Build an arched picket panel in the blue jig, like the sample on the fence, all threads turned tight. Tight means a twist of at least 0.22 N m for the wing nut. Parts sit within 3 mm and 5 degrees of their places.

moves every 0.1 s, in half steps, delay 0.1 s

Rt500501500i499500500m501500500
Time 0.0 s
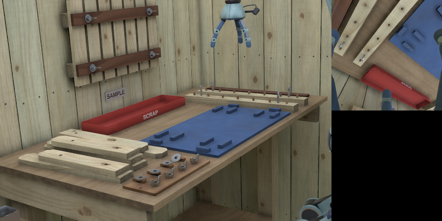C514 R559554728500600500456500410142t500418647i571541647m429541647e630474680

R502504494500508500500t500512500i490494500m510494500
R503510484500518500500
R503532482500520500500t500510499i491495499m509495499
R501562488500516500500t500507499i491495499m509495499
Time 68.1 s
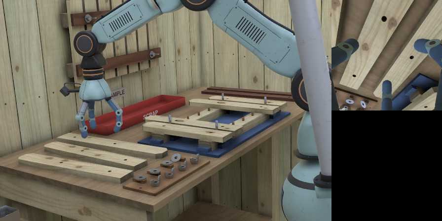C514 R440599595500600499559501581092t500446647i546527646m454527646e517506575

R494538496
R500516500
hold
hold
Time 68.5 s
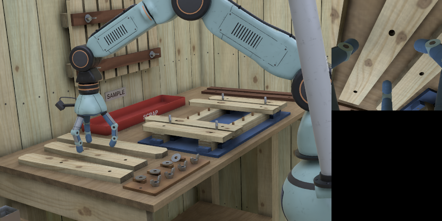C514 R438606594499600499559502581092t500446647i546527646m454527646e515509575

hold
R500514500
R500526500
R500530500
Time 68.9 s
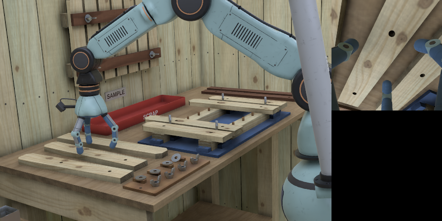C514 R438608594499600499559502581092t500446647i546527646m454527646e514510576

R500524500t500505500i495497500m504497500
R500514500
R500504500m504497500
Rt500504500i497498500m504498500
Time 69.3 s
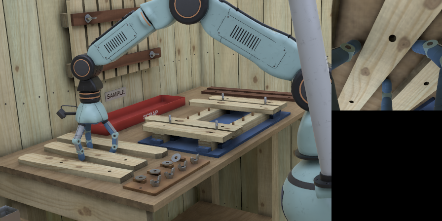C514 R438612594499600499559502581083t500450647i542524646m457525646e514511576

Rt500504500i495497500m505497500
R500500500t500503500i499499500m502499500
Rt500504499i494497499m506497499
Rt500510498i488493498m512493498
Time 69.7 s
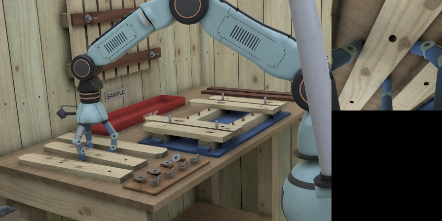C514 R438612594499600499559502581077t500452647i540523646m461523646e514511576

Rt500514498i483490497m516490497
R500498500i487491498m512491498
R500494500t500519497i489489497m511489497
R500480500t500520496i493488497m507489497
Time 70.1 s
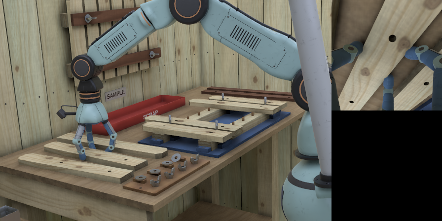C514 R438612594499600499559502581063t500453647i529521645m471521645e514511576

R500464500t500518497i490489497m510490497
R506444506
R517426515
R540424531
